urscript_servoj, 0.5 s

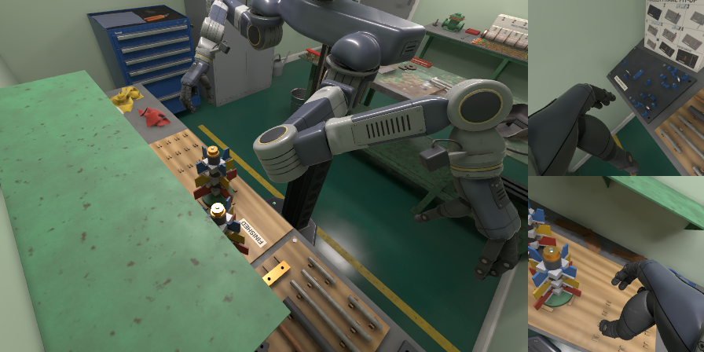R joints 76 96 -89 136 72 -53 61, 367 -144 313, -6 25 -97, 98 21 0, 60, tips 15 10 124, 24 84 125, 6 84 125, -10 40 66, -21 39 60. L joints 28 86 57 105 -72 -93 -34, 179 619 423, 0 0 -100, 2 -100 0, 96, tips 15 12 123, 21 -106 124, 4 -106 125, -13 -107 122, -28 -104 102. Torso joints 730. Base. Camera 584 617 791, -38 -56 -74, -87 50 7
servoj([1.3180, 1.6720, -1.5552, 2.3668, 1.2576, -0.9214, 1.0684]) # right
rq_move(96) # right
set_thumb([0.015, 0.010, 0.124]) # right
set_index([0.024, 0.084, 0.125]) # right
set_middle([0.006, 0.084, 0.125]) # right
set_ring([-0.010, 0.040, 0.066]) # right
set_little([-0.021, 0.039, 0.060]) # right
servoj([0.4853, 1.5072, 0.9955, 1.8308, -1.2501, -1.6272, -0.6002]) # left
rq_move(0) # left
set_thumb([0.015, 0.012, 0.123]) # left
set_index([0.021, -0.106, 0.124]) # left
set_middle([0.004, -0.106, 0.125]) # left
set_ring([-0.013, -0.107, 0.122]) # left
set_little([-0.028, -0.104, 0.102]) # left
set_torso([0.730])
set_base([0.000, 0.000, 0.0000])

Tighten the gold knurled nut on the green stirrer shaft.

halt
